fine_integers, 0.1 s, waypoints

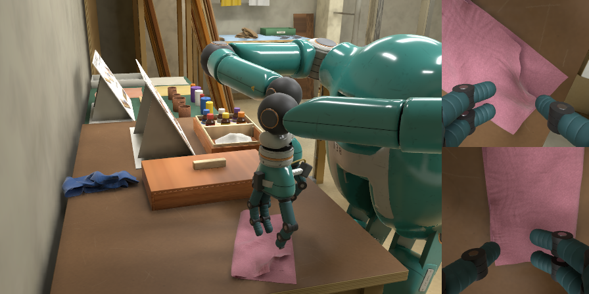R 399 31 71, 3 2 -100, 81 -59 1, 27, tips 0 -23 145, 12 21 146, -12 22 146. L 491 136 71, 0 0 -100, 3 100 0, 36, tips 0 27 145, 12 -26 147, -12 -26 146. Base. Camera 928 692 502, -47 -81 -34, -86 50 0
39884,3134,7130,-27921,-14257,-509,2720,0,-2277,14516,1152,2133,14608,-1151,2173,14626,49116,13561,7079,430,31368,-43,3630,0,2733,14527,1151,-2595,14666,-1152,-2618,14640,0,0,0

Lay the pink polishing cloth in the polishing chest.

39899,3155,7113,-27856,-14377,-508,3022,0,-2720,14516,1152,2626,14610,-1151,2615,14622,49128,13548,7068,287,31331,79,3616,0,2747,14521,1152,-2657,14684,-1151,-2660,14629,-6,6,0
